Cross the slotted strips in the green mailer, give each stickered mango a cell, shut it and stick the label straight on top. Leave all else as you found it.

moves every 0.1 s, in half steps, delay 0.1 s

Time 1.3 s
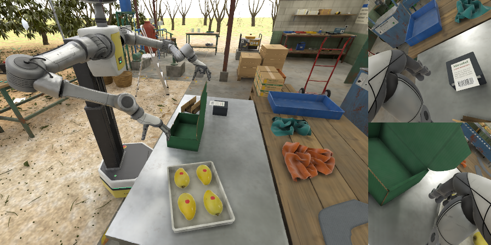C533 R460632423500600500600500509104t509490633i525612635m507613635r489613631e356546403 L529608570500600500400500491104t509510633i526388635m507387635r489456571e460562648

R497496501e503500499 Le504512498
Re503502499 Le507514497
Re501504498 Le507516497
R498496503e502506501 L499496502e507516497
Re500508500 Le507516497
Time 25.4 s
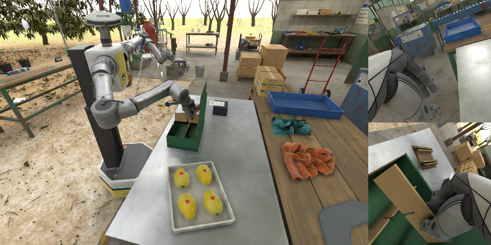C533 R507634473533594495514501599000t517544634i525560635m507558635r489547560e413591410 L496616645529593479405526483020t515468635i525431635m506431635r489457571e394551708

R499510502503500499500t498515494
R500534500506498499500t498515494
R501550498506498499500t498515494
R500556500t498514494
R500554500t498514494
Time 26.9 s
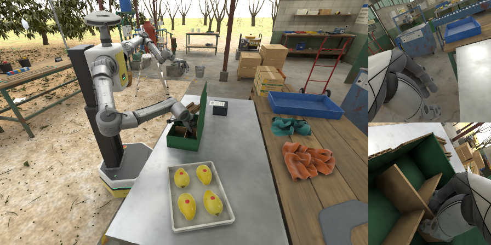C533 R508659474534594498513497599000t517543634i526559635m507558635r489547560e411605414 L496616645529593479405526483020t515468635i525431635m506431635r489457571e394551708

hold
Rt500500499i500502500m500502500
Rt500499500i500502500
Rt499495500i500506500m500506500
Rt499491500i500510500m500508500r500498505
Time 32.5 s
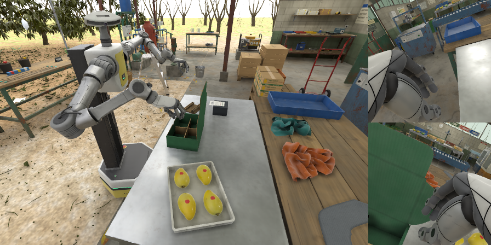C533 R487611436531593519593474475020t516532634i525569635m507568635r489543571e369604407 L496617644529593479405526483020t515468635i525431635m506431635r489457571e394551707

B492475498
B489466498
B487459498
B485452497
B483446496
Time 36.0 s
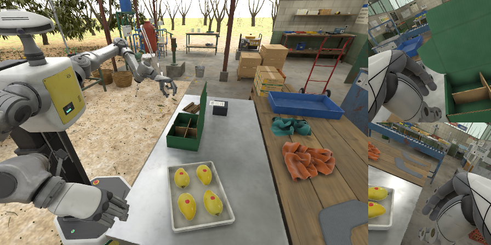C533 R453611314532593517592474471020t516532634i525569635m507568635r489543571e333604292 L473615508526594478404526495036t514476635i525423635m506423635r489457571e385555586

L513480365508522498500t498511500i500489500m500488500e610502441
L512478364508522498500t498511500i500489500m500488500e610500429
L512480364509522501500t498511500i500489500m500489500e608500421
L513478365507522500500t498511500i500489500m500489500e602496415
L513480365507524500500t498511500i500489500m500489500e595490404
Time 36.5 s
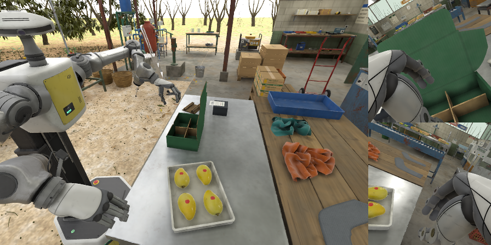C533 R453611314532593517592474471020t516532634i525569635m507568635r489543571e333603292 L477610473522596481405526516070t512492634i526406636m507405635r489457571e413554568

L513482365508524498500t498511500i500489500m500489500e588488397
L513482365508522498500e579484396
L518486365507522497500e571484386
L525498369506522499500
L539516376506520499500
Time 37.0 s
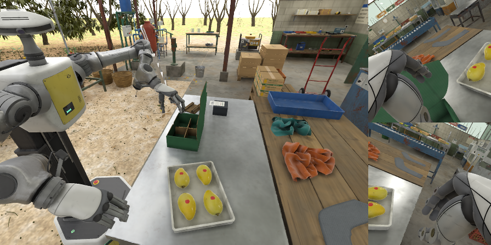C533 R453611314532593517592474471020t516532634i525569635m507568635r489543571e333604292 L482607437519597484411524538096t509505634i526393636m507393635r489457571e433550539

L550532385506518499500
L563552398504514498500e538538389
L572568411503512499500e529550396
L577578421501510498500e522558401
L578580428501510498500
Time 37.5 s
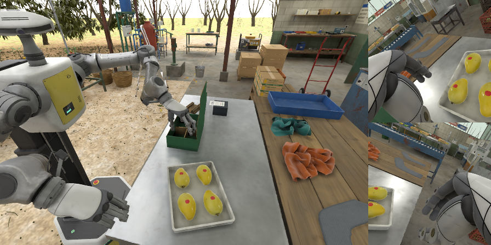C533 R453611314532593517592474471020t516532634i525569635m507568635r489543571e333603292 L497619408516598487417521551096t509505634i526393636m507393635r489457571e443559510

L574576433502508497500
L567568441500506496500
L554554456499506497500
L537536474499504497500
L520516491
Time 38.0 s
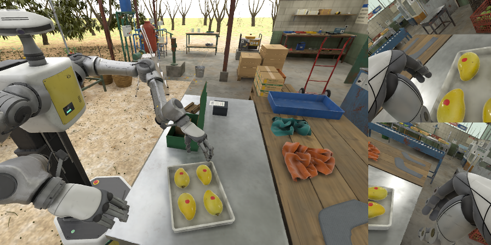C533 R453611314532593517592474471020t516532634i525569635m507568635r489543571e333603292 L514637392515598488421519558096t509505634i526393636m507393635r489457571e443571487

hold
hold
hold
hold
hold
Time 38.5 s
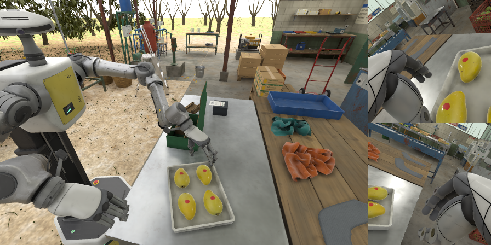C533 R453611314532593517592474471020t516532634i525569635m507568635r489543571e333604292 L516638391517598488421521558096t509505634i526393636m507393635r489457571e442572487

L498498503
L499500506
hold
hold
hold
L506516494504496505500i500501500m500502500
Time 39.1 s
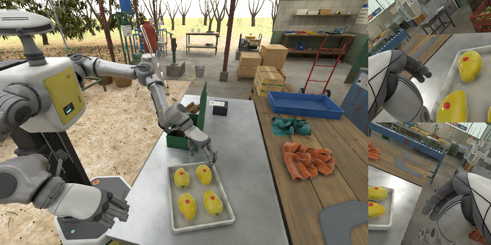C533 R453611314532593517592474471020t516532634i525569635m507568635r489543571e333604292 L516639392517598488421521558096t509505634i526393636m507393635r489457571e442572487

L514536485506492509500t501497500i500503500m500503500
L514556481506490509500t500497500i500502500m500502500e482530418
L511570486506492509500t500501500i500500499e474544420
L506576494t500499500i500501500m500501500e474556436
L500572500t500497500m500502500e475560454
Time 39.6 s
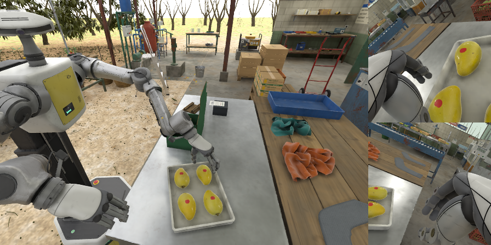C533 R453611314532593517592474471020t516532634i525569635m507568635r489543571e333603292 L519652388509599493417512554092t510504634i526395635m507395635r489457571e438580471

L498558503t500500499m500501500e476552466
L496536502t500501500
L494518501t500501500
Lt500499500
hold
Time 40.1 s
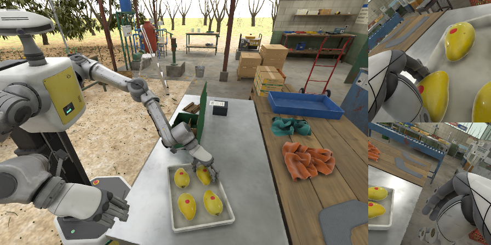C533 R453611314532593517592474471020t516532634i525569635m507568635r489543571e333603292 L519663388510599493417512554090t510503634i525396636m507397635r489457571e435588467

Li500501500m500502500
Lt500497500i500504500m500505500
L495498504t501494500i500508500m500508500
Lt501491500i500510500m500510500
Lt502490500i500499500m500511500
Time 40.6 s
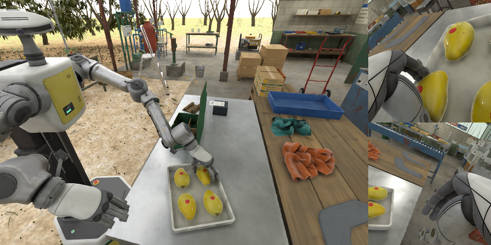C533 R453611314532593517592474471020t516532634i525569635m507568635r489543571e333604292 L519664388510599493417512554078t511497634i526402635m507404635r489457571e435588467

Lt500501500m500511500
Lt500499500i500501500m500503500
Lt500494500i500506500m500501499r500500499
Lt501485500i500508500m500501499r500500497
Lt501484500i500507500m500504499
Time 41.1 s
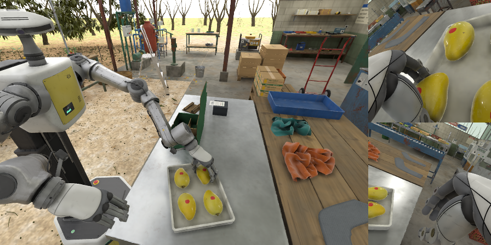C533 R453611314532593517592474471020t516532634i525569635m507568635r489543571e333603292 L519664388510599493417512554072t511494634i526404636m507408635r489457570e435588467

Lt500487500m500506499r500500497
Lt500487500i499509500m500509499r500500497
Lt500487500r500500497
Lt500487499r500500497
Lt500486499r500499497
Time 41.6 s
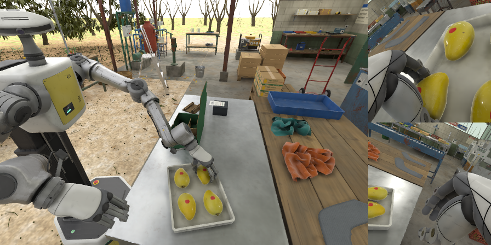C533 R453611314532593517592474471020t516532634i525569635m507568635r489543571e333603292 L519664388510599493417512554067t512492634i526406635m507410635r489457565e435588467

Lt500486499m500506499r500499497
Lt500487499r500499497
L493494503t500487499
L492492505t500487499r500499498
Lt500487500
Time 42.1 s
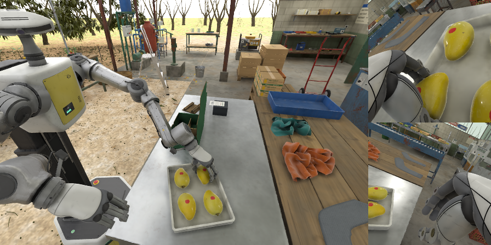C533 R453611314532593517592474471020t516532634i525569635m507568635r489543571e333604292 L519664388510599493416512554067t512491634i526406635m507410635r489455561e435588467

Lt500487500i500506500r500498499
Lt500487500
Lt500487499
L496486502t499487499
L496460502t499487499
L494432506t499487499
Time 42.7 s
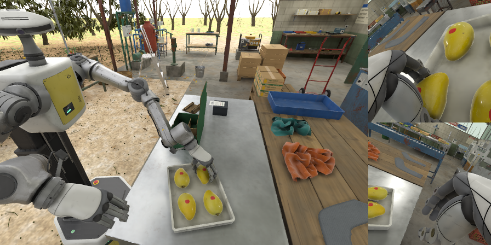C533 R453611314532593517592474471020t516532634i525569635m507568635r489543571e333604292 L519662388510599493417512554067t512491634i526406635m507410635r489453560e436585469

L489412510t499487499
L478408517t499487499e524426545
L455412531500504500500t499487499e526418568
L431418547502508501500t499487499
L410422562501508503500t499487499
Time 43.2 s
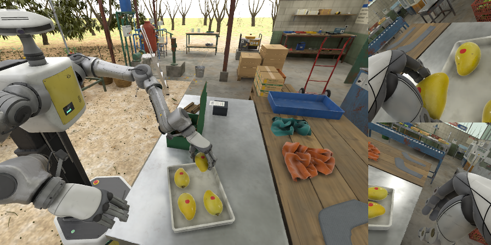C533 R453611314532593517592474471020t516532634i525569635m507568635r489543571e333603292 L513641392511599493417513555067t512491634i526406635m507410635r489453560e443566487

L399422572502510504500t499487499
L394424576502512504500t499487499
L398426580502512504500t499487500e485428604
L410436592504516505500t499487500e475426605
L433452611504520505500t499487500e465432610
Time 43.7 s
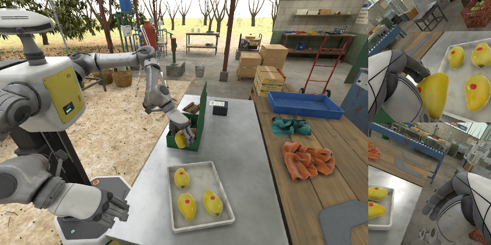C533 R453611314532593517592474471020t516532634i525569635m507568635r489543571e333604292 L488622411510599493423512562067t512491634i526407635m507411635r489453560e441549517

L472478629505526508500t499487499
L508504639505530508500t499487499
L535524637506532506500t499487499e462454566
L547536626506530506500t499487499e473442525
L548532608504524505500t499487499
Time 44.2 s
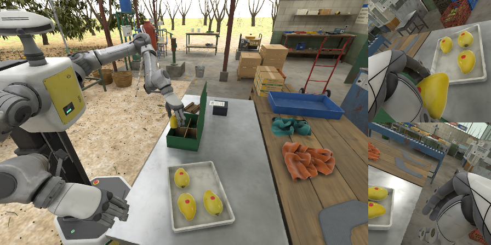C533 R453611314532593517592474471020t516532634i525569635m507568635r489543571e333603292 L487621444505600495440507580067t512491634i526407635m507410635r489453560e431537539

L545524594503520502500t499487499e492478502
L544524596504520500500t499487499e494554543
L546532611506524501500t499487499e494610567
L550538625505528503500t499487499e494616555
L550536620503530502500t499487499e499598528
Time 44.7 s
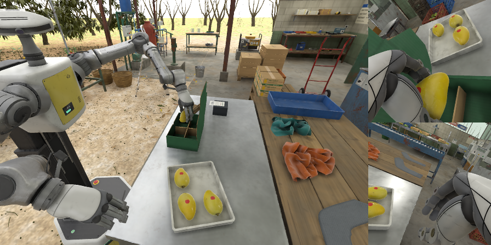C533 R453611314532593517592474471020t516532634i525569635m507568635r489543571e333604292 L500630471502600498458503591066t512491634i526407635m507410635r489453560e428550549

L542530599503526502500t499487499e504574505
L529520570503518502500t499487499e508548491
L518510544504512500500t499487499
L506502520t499487499
L499500506t499487499
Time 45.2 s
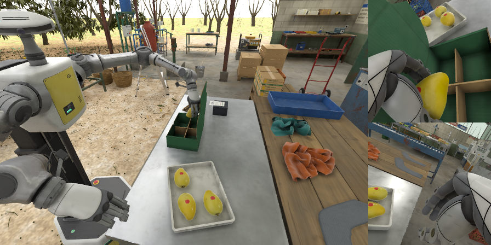C533 R453611314532593517592474471020t516532634i525569635m507568635r489543571e333603292 L509636491500600500474500597066t512491634i526407635m507410635r489453560e429562549

Lt499487499
Lt499487499
Lt499487500
Lt499487500
L500498500t499487499
L501498498t499487499
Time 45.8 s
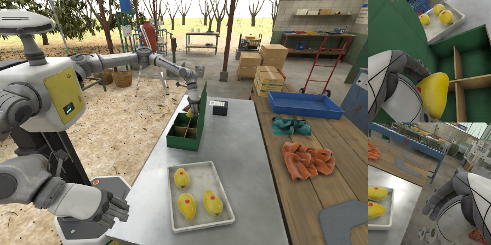C533 R453611314532593517592474471020t516532634i525569635m507568635r489543571e333603292 L509637491500600500474500597066t512491634i526407635m507410635r489453560e429562549

Lt499487499
Lt499487499
Lt498487499
L496498502t498487499
L504518500t498487499
L515546498t498487499
L517570499t498487499
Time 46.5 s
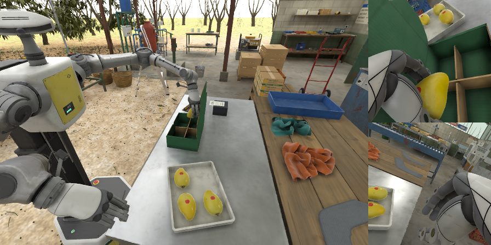C533 R453611314532593517592474471020t516532634i525569635m507568635r489543571e333603292 L511640490500600500474500597066t512491634i526407635m507410635r489453560e431565547

L512580500t498487499e516560467
L502582501t498487499e515556469
L497574501498500499500t498487499e510554473
L497554501t498487499e504538479
L497534501t498489500i499505500m500505500
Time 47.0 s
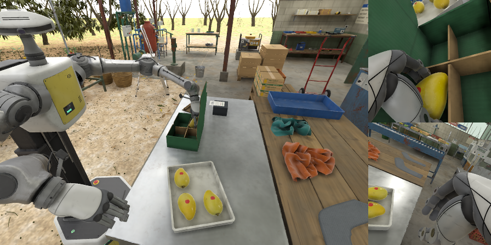C533 R453611314532593517592474471020t516532634i525569635m507568635r489543571e333604292 L513660490499600500474500597066t512491634i526407635m507410635r489453560e433579540

L497514501t499496500i500502500m500502500
Lt500501500i500499500m500500499
Lm500499500
Li500499500
Lt500501500i500499500m500499500
